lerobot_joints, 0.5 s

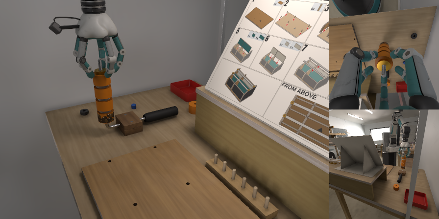R joints 14 21 106 0 53 0, 555 -120 208, 0 0 -100, 97 -24 0, 58, tips 0 -37 147, 35 -11 147, 22 30 147, -22 30 146, -35 -12 146. Torso joints 671. Base. Camera -90 -503 455, 85 26 -45, 29 -96 0
{"j1.pos": 13.7, "j2.pos": 21.0, "j3.pos": 106.2, "j4.pos": -0.1, "j5.pos": 52.8, "j6.pos": 0.1, "grip.pos": 37, "thumb_x.pos": 0.0, "thumb_y.pos": -36.8, "thumb_z.pos": 146.6, "index_x.pos": 35.0, "index_y.pos": -11.4, "index_z.pos": 146.6, "middle_x.pos": 21.9, "middle_y.pos": 30.1, "middle_z.pos": 146.8, "ring_x.pos": -21.7, "ring_y.pos": 29.7, "ring_z.pos": 146.2, "little_x.pos": -34.8, "little_y.pos": -11.6, "little_z.pos": 146.3, "t1.pos": 671.5, "forward.pos": 0.0, "left.pos": 0.0, "turn_left.pos": 0.0}

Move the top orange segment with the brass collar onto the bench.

{"j1.pos": 13.6, "j2.pos": 21.9, "j3.pos": 106.8, "j4.pos": -0.2, "j5.pos": 51.2, "j6.pos": 0.1, "grip.pos": 35, "thumb_x.pos": 0.0, "thumb_y.pos": -34.8, "thumb_z.pos": 146.6, "index_x.pos": 33.0, "index_y.pos": -10.4, "index_z.pos": 146.6, "middle_x.pos": 20.9, "middle_y.pos": 28.1, "middle_z.pos": 146.8, "ring_x.pos": -20.7, "ring_y.pos": 28.7, "ring_z.pos": 146.2, "little_x.pos": -33.8, "little_y.pos": -10.6, "little_z.pos": 146.2, "t1.pos": 671.5, "forward.pos": 0.0, "left.pos": 0.0, "turn_left.pos": 0.0}
